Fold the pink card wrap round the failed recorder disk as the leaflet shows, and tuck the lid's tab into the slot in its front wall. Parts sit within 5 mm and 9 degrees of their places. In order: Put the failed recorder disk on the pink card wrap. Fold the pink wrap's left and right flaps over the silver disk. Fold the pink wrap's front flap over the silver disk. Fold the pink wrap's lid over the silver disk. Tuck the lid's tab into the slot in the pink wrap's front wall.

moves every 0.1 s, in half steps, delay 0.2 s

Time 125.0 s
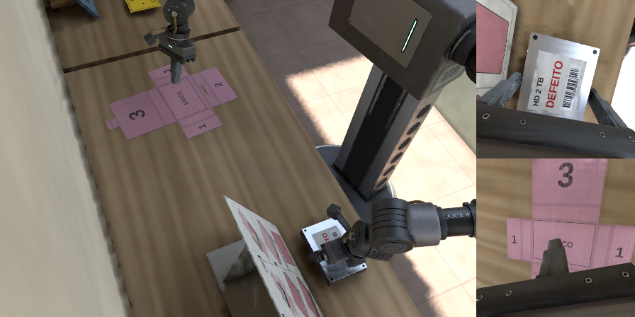C556 R465748484491594468430517569000e485689564 L569759359486594531592500539110e637675340

hold
L500500500502500499478
hold
hold
L500500500
L498488501
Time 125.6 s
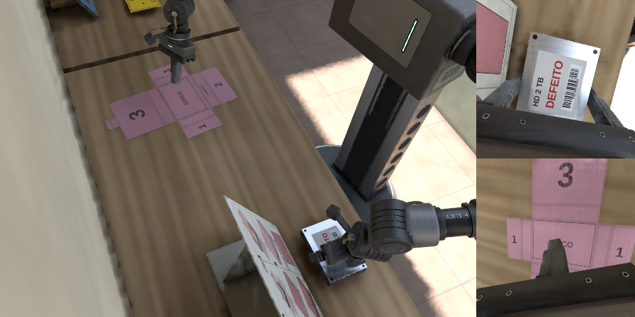C556 R465748484491594468430517569000e485689564 L569759359487594532592500539101e636675341

L498468504
L486456523500496500500
L465462557498494501500
L449474587500492500500
L443486598500490500500
L440492598500490500500
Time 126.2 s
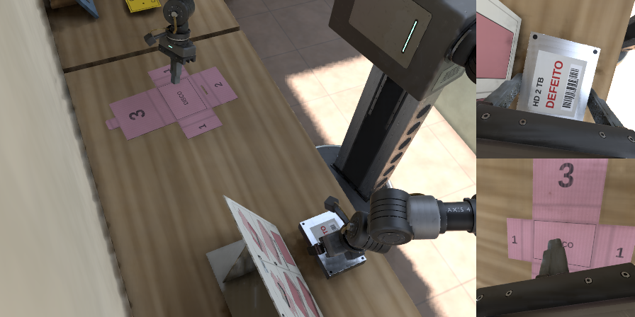C556 R465748484491594468430517569000e485689564 L565753366486594531591500541101e632673341

L443496598501490502500
L441492600501490502500
L443494598501490502500
L441494600500490500500e414504536
L443496598500490500500e415502540
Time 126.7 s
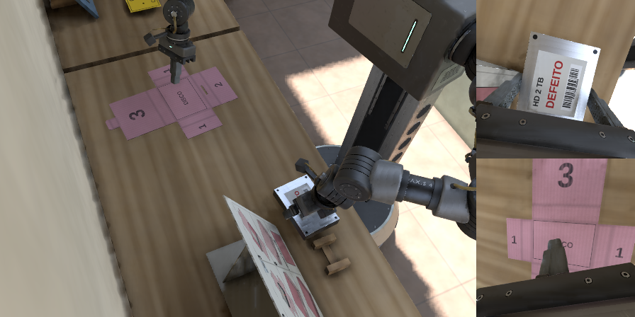C556 R465748484491594468430517569000e485689564 L550752390483594530587500549101e615676346

L441494597500490500500e415502546
L441494597501490502500e415504551
L439494597501490502500
L439494597501490502500
L436494594500490500500
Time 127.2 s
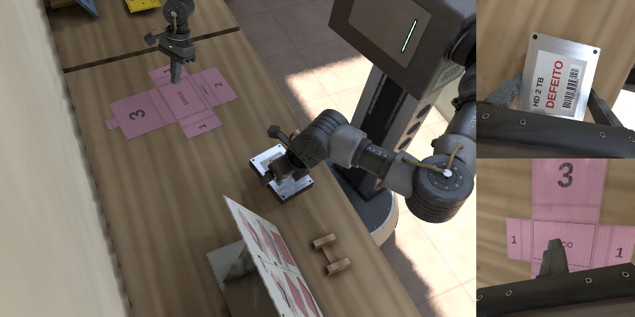C556 R465748484491594468430517569000e485689564 L536752414481594528582499557101e594677358

L435494592500490500500
L432496589498490501500
L429496589500490503500
L428496588501490502500
L425498585501488502500
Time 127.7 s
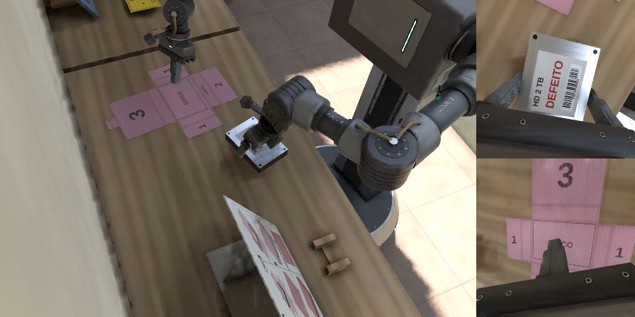C556 R465748484491594468430517569000e485689564 L520752436479594526577499564101e575678378

L427498578500490500500
L433498569498490501500
L445496556
L462496539500496503500
L479496521
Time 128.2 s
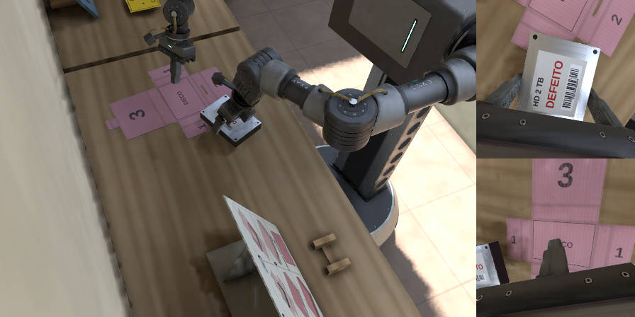C556 R465748485491594468430517569000e485689564 L502752456477594524571499570101e562677401

L492496507501498502500
R502498499
hold
hold
B501500499
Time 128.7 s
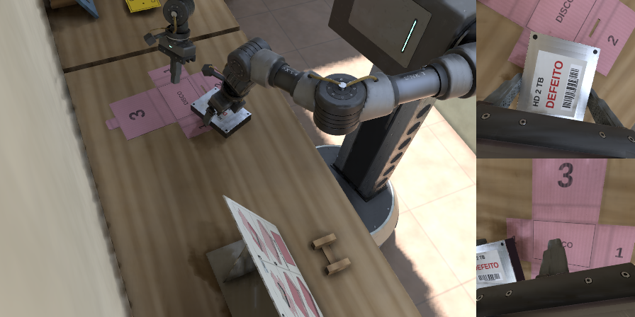C556 R465748484491594468430517569000e485689564 L498752460476594524570500571101e561677404

B507500490
B517500474
R498502501 L496498501 B528499456
R494504502 L494500502499500498500 B537498444
R494504505 B542498437
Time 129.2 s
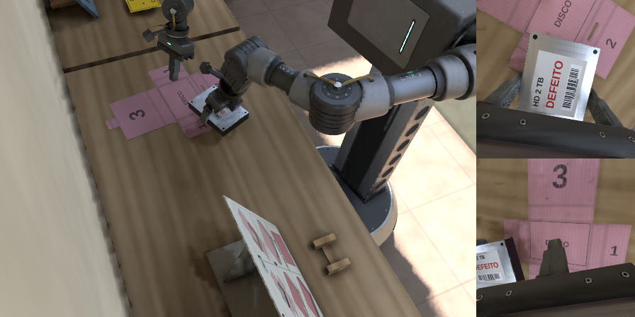C556 R461747490489594468433517573000e485689570 L493752464476594526573500568101e549677406

L497496503 B541498439
B537498445
R507496499500500500500 B528499458
L506494498 B516499476
R507494496 L507494496
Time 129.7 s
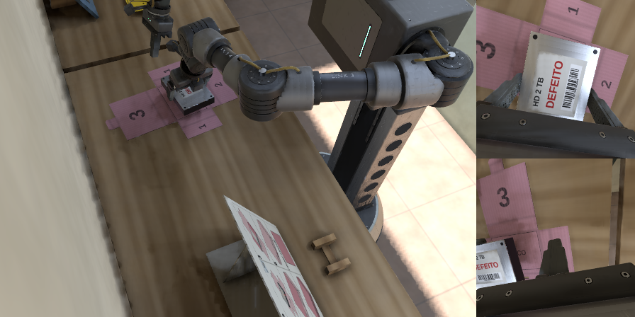C556 R444748516483594471451517585000e486689588 L470752484483594529586500550101e515677415

R506494495 L508492493
hold
hold
L498498501
hold
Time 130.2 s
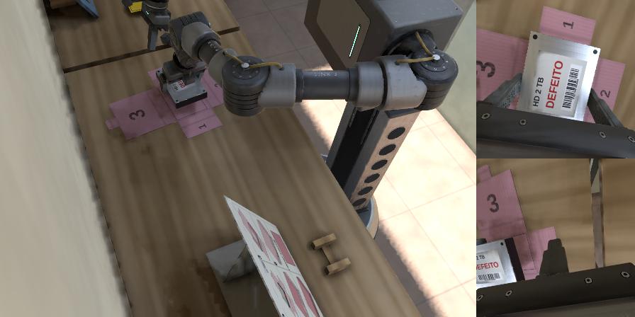C556 R444748519482594472453517586000e486689589 L469752486484594530588500548101e512677415

hold
hold
hold
hold
hold
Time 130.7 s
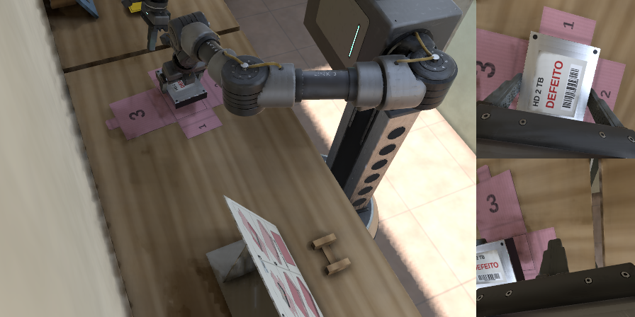C556 R443748519482594472453517586000e486689589 L468752486484594530588500548101e512677415

L501514502
L501532502
L501546502
L500544500
L500536500
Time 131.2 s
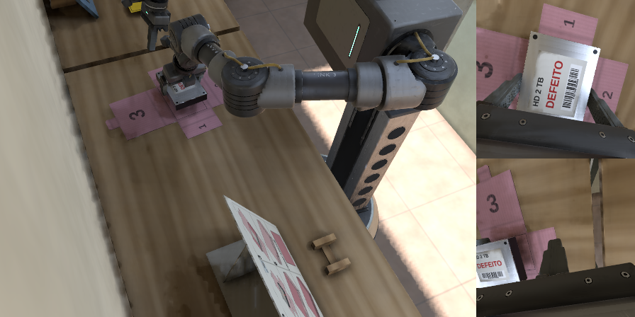C556 R443748519482594472453517586000e486689589 L468757487484594530588500548101e513681416

L501522502
L502512499
L502504499
L502500499
hold
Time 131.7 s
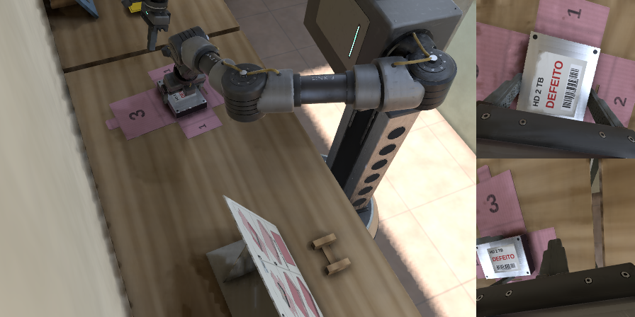C556 R443748519482594472453517586000e486689589 L468764487484594530588500548101e513685417

hold
L502500499500500500514
hold
hold
L500500500
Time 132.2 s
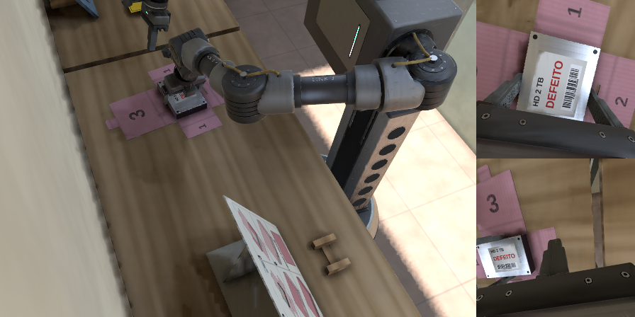C556 R443748519482594472453517586000e486689589 L468764487484594530588500548108e513685417

L500496500
L500486500
L502472499
L502460499
L508454485493498504500
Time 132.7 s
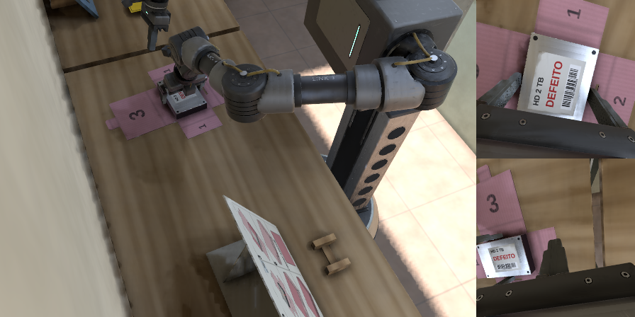C556 R443748519482594472453517586000e486689589 L468762487484594530588500548110e513683417

L518452463480496507500
R500502500 L532460442471496510460
R502508499503500503500 L542474433471496510460
R502516499505500503500e496494495 L551490431475498508460e500456473
R500526497508500503500e493488492 L553498430477498507460e503444476
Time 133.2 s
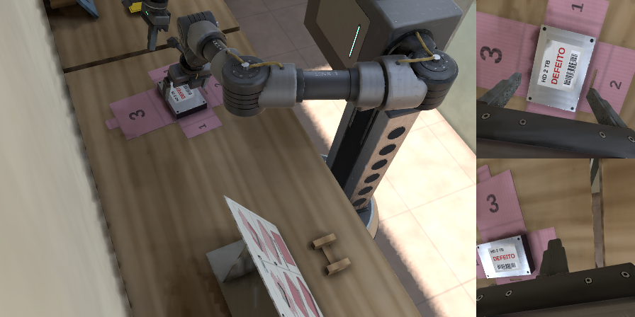C556 R443749519482594472453517587000e486690589 L473752478477596515586512549105e512674412

R499530498510500505500e492484491 L555502430477498507460e505434485
R499532498511500506500e491488489 L555502430477496507460e505436493
R499532498510500505500e491488489 L555506433477496507460e504444502
R499532498510500505500e491490487 L555512433477496507460e505450517
R499530498510500505500e491492487 L543524443478496506467
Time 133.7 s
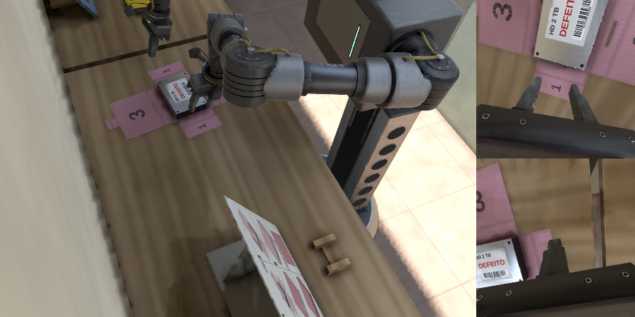C556 R443756519478595479452508588000e484687587 L486752461470595497583528548033e513660409

R500526500508500506500e494496490 L528540462480498504500
R500520500507500505500e495498491 L513546481484498503500
R499516498505500503500 L505540493489498502500
R500510500 L500524497
L502510499497500503500
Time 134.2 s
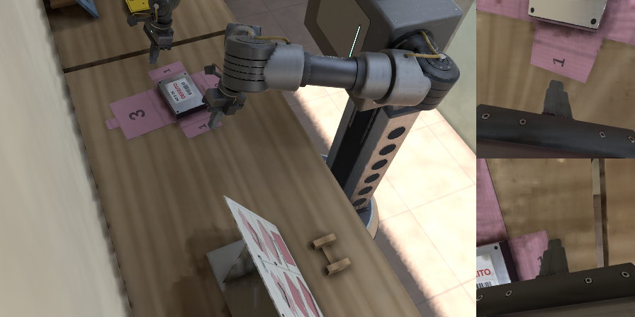C556 R443762519475596486452501588000e482686584 L492761452466592482581538545000e512661416

L502502499498500501500
hold
R500500500
R500502500 L498502501
R500510500 L498510501
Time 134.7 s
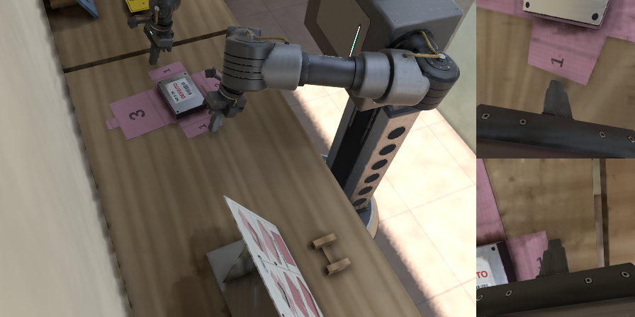C556 R443762519474596486452500588000e482686584 L492762452466592481580539544000e512662417

R502518499 L500518500
R500518497 L500518500
R502514496 L498514501
R502508496 L498508504
R505504496 L498504504
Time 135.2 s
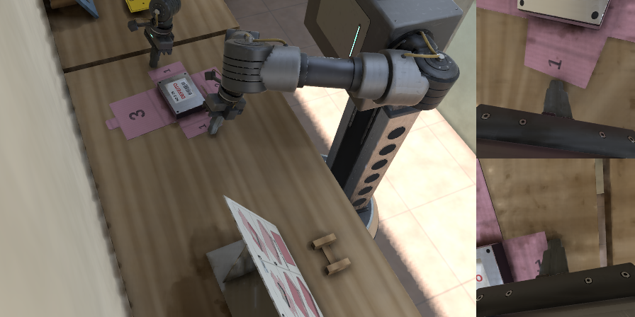C556 R443766518474596486452500588000e482688583 L492765452466592481580539544000e512665418

R503502495 L497502505
R505502493500498500500 L497502505
R503500495 L495498507
R502496496 L495494507
R502490496 L495490507503502500500
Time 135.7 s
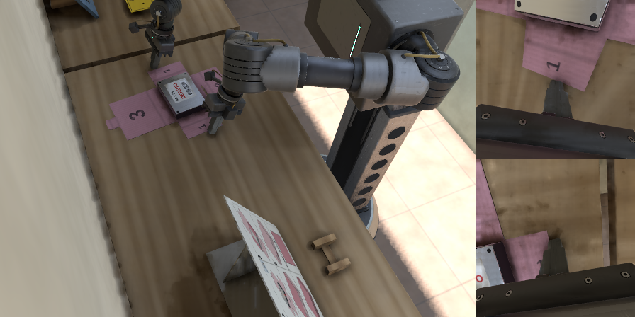C556 R443766517474596486452499588000e482688583 L492766453466592480581539544000e512666419

R503482495 L498482507
R505474490e492476497 L497474508
R506468489e490468495 L495468510
R508462485e490462495 L492462515
R511456479e491456489 L489458521e506456519
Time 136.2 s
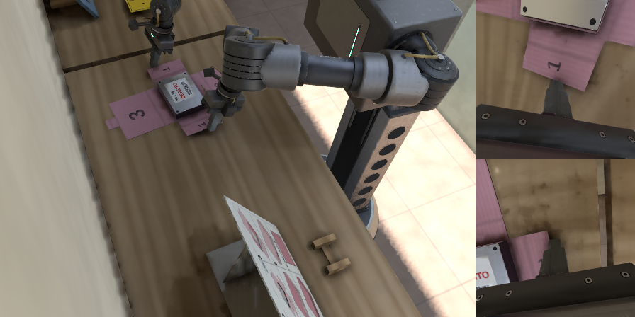C556 R444762517474596487452499588000e481684582 L491761454466592481581539544000e512663418

R514456474e488452484 L486458526e509444532
R517460471e488454481 L484462527
R510470484e494464490 L493472514
R500478497497500497540e500472503 L502484496
R499488498492500488540e504486510 L510498481
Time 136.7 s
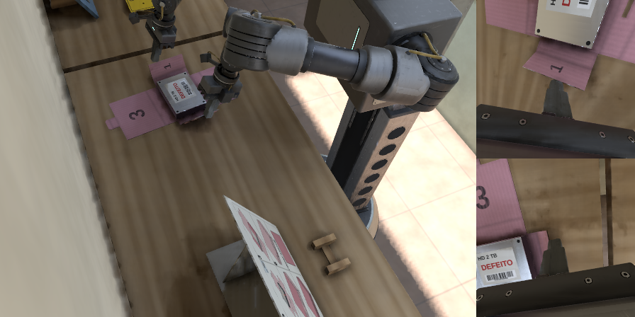C556 R446752512474596486451500587000e478674579 L489752459466592481581539544000e514652423

R505494490486498478540e505496512 L514508474
R510500484481498472540 L514520474
R508500482479498470540 L513530478
R508500482482498473540 L508536485
R508498485484498476538 L505532490
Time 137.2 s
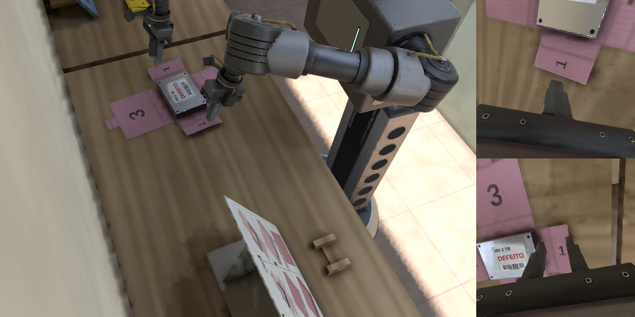C556 R447751510491596475452518586048e479673581 L492755453466592482581539544000e514654419

R506498489487498482500 L503524495
R505500493491498487500 L502516499
hold
hold
hold
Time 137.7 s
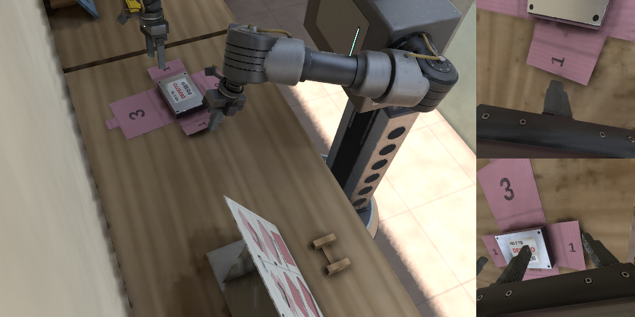C556 R449751508505594466454533583086e479675581 L492760452466592482581539544000e513658418

R500510500497502505500 L501504502500498500500
R498524501495504510500 L501508502
R500538503492506515500 L500512503
R500542503490506519500 L500514503
R502536499490506516500 L500516503
R502526496492506512500 L500516503
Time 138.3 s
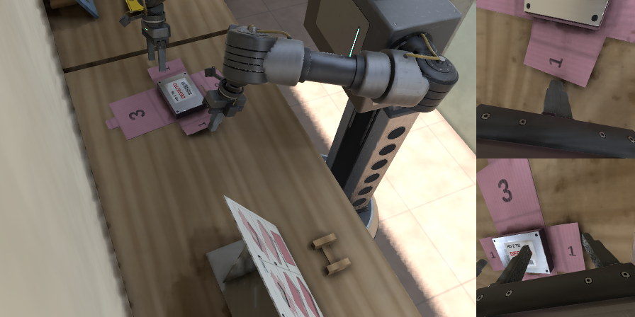C556 R448756508497593462454532583086e482680586 L492762453466592481581539545000e513660419

R503514492 L498512504
R506506489 L497504505
R507488486 L494484508
R509472486 L492468512
R511460482 L489458518
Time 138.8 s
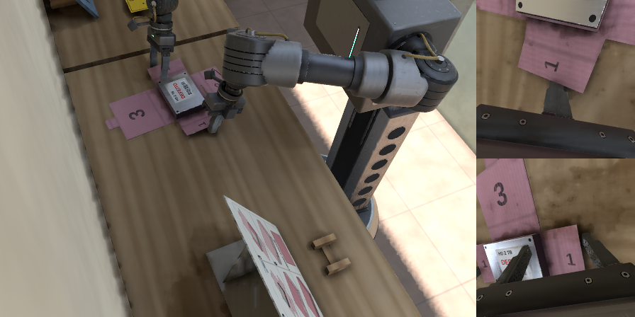C556 R449761506490591459454532583086e484683588 L492765453466592481581539545000e513662420

R513458478 L489458523
R516460473 L484458527505500503500
R516464470 L482464531511500506500
R519470464 L479470534518500508500
R521474463 L479476537522500510500
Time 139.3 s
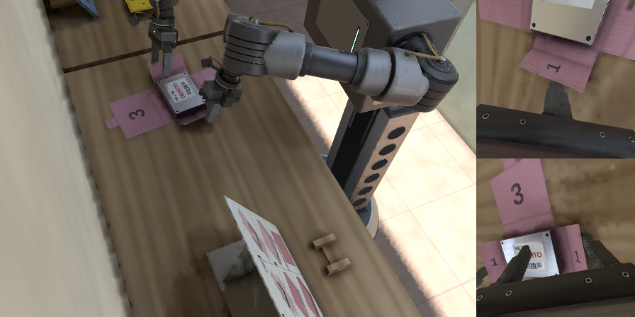C556 R452752502489590459454532583086e482679585 L489755458465592483580539546000e514655422

R521480463 L478482538525500513500
R519488464 L479488537526500514500
R519494467e487490474 L479494534528500513500
R519498467 L481500533528502513500
R518502469 L483506529526502512500
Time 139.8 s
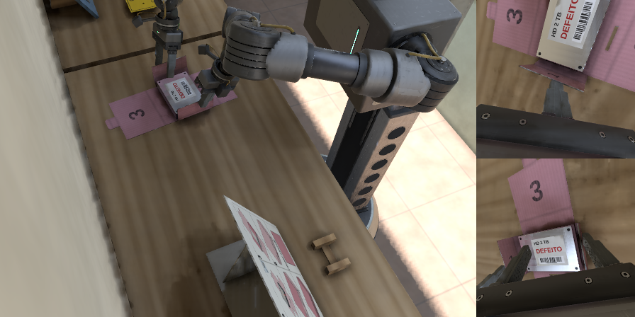C556 R457747493489591459454532583086e479677579 L484750467457590500576537553000e513655415

R516508470 L485510529522502510500
R514512477 L487514525517500507500
R511514482 L489516521512500508500
R511518485501500502500 L492518515511500506500
R509522486504500502500 L494518511510500505500
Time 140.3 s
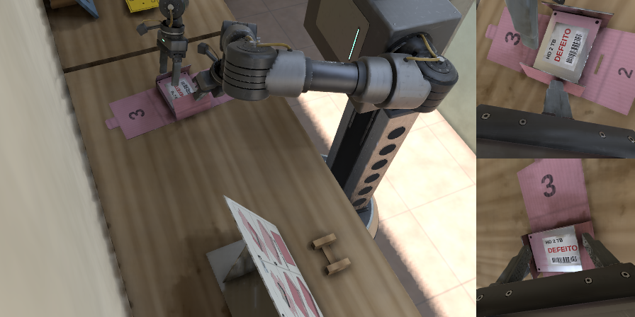C556 R460748486489591459454532583086e477677574 L480752474450585516574533559000e513662409

R508524488510500505500 L497516508512502505500e500520482
R505526490515500508500 L498512504517502507500e499526466
R503526492522500513500 L500510503523502511500e506538444
R503526495527500516500 L502508499529502515500
R502524496530500516500e481478415 L503506497530502513500
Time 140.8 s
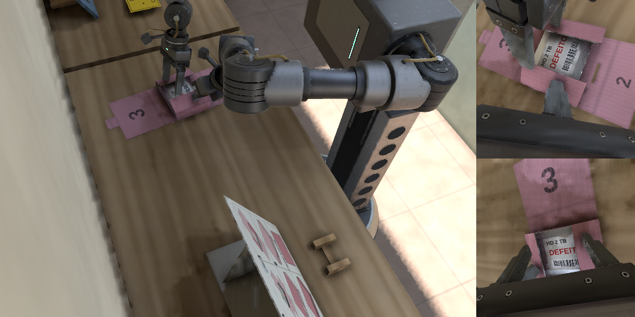C556 R462753483485593466453524585086e474678565 L479756477445579526573530562000e513669402

R500522497530500516500e484468410 L503504495526500512500
R499518498521500511500e490472434 L502504496518500508500
R500514500e495484470
R498510501e499494493
hold
